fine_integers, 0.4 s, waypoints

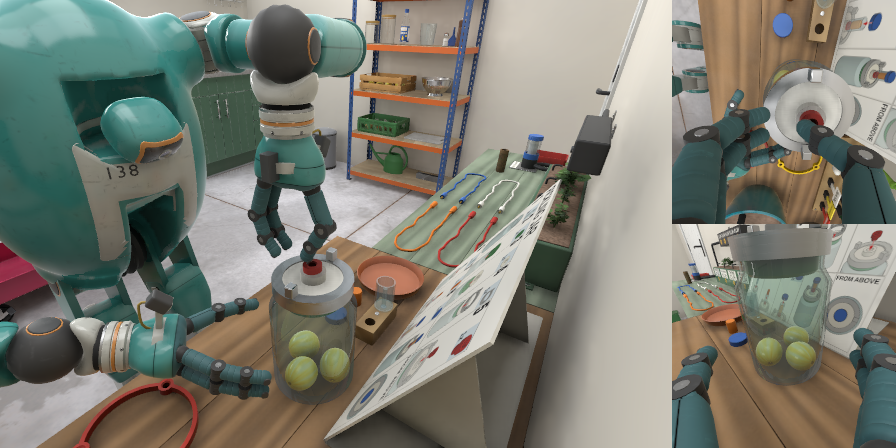R 444 -70 846, 63 75 -18, 77 -64 -1, 126, tips 0 -75 145, 12 74 147, -12 74 147. L 471 -8 974, 2 -1 -100, 100 5 2, 25, tips 0 21 145, 12 -21 146, -12 -22 147. Base. Camera 740 -313 1221, -49 74 -47, 83 56 2
44440,-6998,84593,-18788,-8713,-15566,12610,0,-7503,14520,1152,7419,14661,-1151,7368,14679,47057,-780,97410,21534,22640,123,2516,0,2080,14520,1151,-2122,14641,-1151,-2170,14672,0,0,0

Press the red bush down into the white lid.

44507,-7029,84776,-18772,-8726,-15587,12610,0,-7657,14511,1152,7409,14669,-1151,7359,14686,49228,3129,100410,21615,22808,-42,5101,0,3415,14582,1151,-3122,14641,-1151,-3170,14672,-7,14,4
